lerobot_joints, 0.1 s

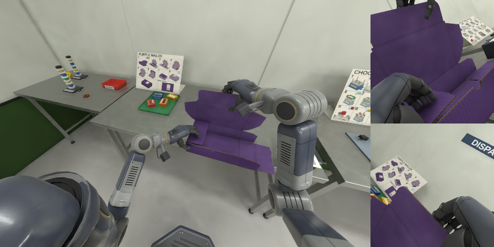R joints 6 56 -22 105 31 -82 5, 561 -14 1072, 46 31 -83, 69 47 56, 52, tips 15 14 124, 21 80 126, 4 81 125, -13 81 121, -28 83 109. L joints 65 15 -61 116 60 -62 -26, 480 100 875, 35 -50 -80, -70 42 -57, 55, tips 16 -13 124, 21 -83 126, 4 -83 125, -12 -81 122, -28 -80 109. Torso joints 469. Base. Head 17 43. Camera 112 25 1336, 70 22 -68, 29 -96 0
{"right_j1.pos": 5.8, "right_j2.pos": 56.2, "right_j3.pos": -21.6, "right_j4.pos": 105.0, "right_j5.pos": 31.2, "right_j6.pos": -82.3, "right_j7.pos": 5.1, "right_grip.pos": 54, "right_thumb_x.pos": 15.1, "right_thumb_y.pos": 13.5, "right_thumb_z.pos": 124.1, "right_index_x.pos": 21.3, "right_index_y.pos": 79.7, "right_index_z.pos": 126.0, "right_middle_x.pos": 4.1, "right_middle_y.pos": 80.7, "right_middle_z.pos": 125.5, "right_ring_x.pos": -12.7, "right_ring_y.pos": 81.0, "right_ring_z.pos": 121.5, "right_little_x.pos": -27.6, "right_little_y.pos": 82.7, "right_little_z.pos": 109.5, "left_j1.pos": 65.4, "left_j2.pos": 15.1, "left_j3.pos": -60.7, "left_j4.pos": 115.7, "left_j5.pos": 59.5, "left_j6.pos": -62.3, "left_j7.pos": -25.8, "left_grip.pos": 58, "left_thumb_x.pos": 16.1, "left_thumb_y.pos": -12.8, "left_thumb_z.pos": 124.4, "left_index_x.pos": 20.9, "left_index_y.pos": -83.3, "left_index_z.pos": 125.7, "left_middle_x.pos": 3.9, "left_middle_y.pos": -83.0, "left_middle_z.pos": 125.4, "left_ring_x.pos": -12.5, "left_ring_y.pos": -80.8, "left_ring_z.pos": 121.8, "left_little_x.pos": -27.9, "left_little_y.pos": -79.9, "left_little_z.pos": 109.1, "t1.pos": 468.7, "forward.pos": 0.0, "left.pos": 0.0, "turn_left.pos": 0.0, "pan.pos": 17.1, "tilt.pos": 42.6}

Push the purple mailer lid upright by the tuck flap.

{"right_j1.pos": 5.8, "right_j2.pos": 56.2, "right_j3.pos": -21.7, "right_j4.pos": 104.9, "right_j5.pos": 31.3, "right_j6.pos": -82.2, "right_j7.pos": 5.0, "right_grip.pos": 53, "right_thumb_x.pos": 15.0, "right_thumb_y.pos": 13.3, "right_thumb_z.pos": 124.2, "right_index_x.pos": 21.7, "right_index_y.pos": 78.5, "right_index_z.pos": 126.2, "right_middle_x.pos": 4.1, "right_middle_y.pos": 81.2, "right_middle_z.pos": 125.5, "right_ring_x.pos": -12.3, "right_ring_y.pos": 80.6, "right_ring_z.pos": 121.5, "right_little_x.pos": -27.4, "right_little_y.pos": 82.3, "right_little_z.pos": 109.4, "left_j1.pos": 63.7, "left_j2.pos": 18.3, "left_j3.pos": -60.6, "left_j4.pos": 114.4, "left_j5.pos": 60.5, "left_j6.pos": -63.0, "left_j7.pos": -25.2, "left_grip.pos": 57, "left_thumb_x.pos": 15.1, "left_thumb_y.pos": -12.8, "left_thumb_z.pos": 124.4, "left_index_x.pos": 20.9, "left_index_y.pos": -83.5, "left_index_z.pos": 125.7, "left_middle_x.pos": 3.9, "left_middle_y.pos": -82.0, "left_middle_z.pos": 125.4, "left_ring_x.pos": -12.5, "left_ring_y.pos": -80.8, "left_ring_z.pos": 120.8, "left_little_x.pos": -27.8, "left_little_y.pos": -79.8, "left_little_z.pos": 109.1, "t1.pos": 468.6, "forward.pos": 0.0, "left.pos": 0.0, "turn_left.pos": 0.0, "pan.pos": 17.1, "tilt.pos": 42.6}
